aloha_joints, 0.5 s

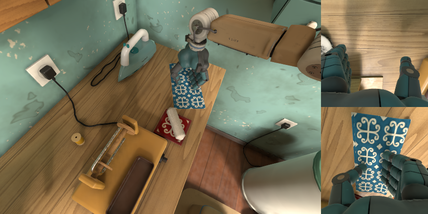R joints 27 37 44 -144 79 -54, 511 -568 28, -1 1 -100, -82 -57 0, 46, tips 0 -37 180, 43 34 184, 14 34 184, -14 34 184, -43 34 184. L joints 51 11 30 14 -79 92, 662 243 77, 1 0 -100, 0 -100 0, 156, tips 0 97 180, 43 -93 183, 14 -93 183, -14 -93 183, -43 -93 183. Torso joints 678. Camera 443 -73 558, 17 -48 -86, -89 -44 7
[0.894, 0.195, 0.523, 0.248, -1.375, 1.610, 1.00, 0.000, 0.097, 0.180, 0.043, -0.093, 0.183, 0.014, -0.093, 0.183, -0.014, -0.093, 0.183, -0.043, -0.093, 0.183, 0.477, 0.650, 0.775, -2.521, 1.380, -0.935, 0.29, 0.000, -0.037, 0.180, 0.043, 0.034, 0.184, 0.014, 0.034, 0.184, -0.014, 0.034, 0.184, -0.043, 0.034, 0.184, 0.678]

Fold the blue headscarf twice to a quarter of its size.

[0.895, 0.194, 0.521, 0.248, -1.374, 1.610, 1.00, 0.000, 0.097, 0.180, 0.043, -0.093, 0.183, 0.014, -0.093, 0.183, -0.014, -0.093, 0.183, -0.043, -0.093, 0.183, 0.458, 0.645, 0.823, -2.529, 1.396, -1.262, 0.29, 0.000, -0.037, 0.180, 0.043, 0.034, 0.184, 0.014, 0.034, 0.184, -0.014, 0.034, 0.184, -0.043, 0.034, 0.184, 0.678]
